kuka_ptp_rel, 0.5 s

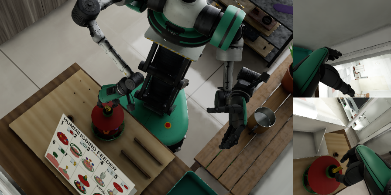R joints 106 23 -112 99 74 -97 133, 480 -95 271, 0 0 -100, 53 -85 0, 20, tips 14 22 124, 15 71 126, 6 43 74, -10 42 65, -21 39 59. L joints 51 23 12 120 24 -88 110, 530 323 673, 83 -55 11, -55 -78 31, 96, tips 15 12 123, 21 -106 124, 4 -106 125, -13 -107 122, -28 -104 102. Torso joints 376. Base. Camera 1011 224 1628, -43 -13 -89, -47 88 10

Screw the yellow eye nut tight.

R: PTP_REL {A1 1.39, A2 11.02, A3 -1.06, A4 11.66, A5 -12.24, A6 15.88, A7 -24.90}
R: SET_ring({ring_x 0.0, ring_y -0.7, ring_z 0.9})
R: SET_little({little_x 0.1, little_y -0.3, little_z 1.6})
L: PTP_REL {A1 -0.25, A2 0.04, A3 0.35, A4 -0.11, A5 0.22, A6 0.20, A7 -0.21}
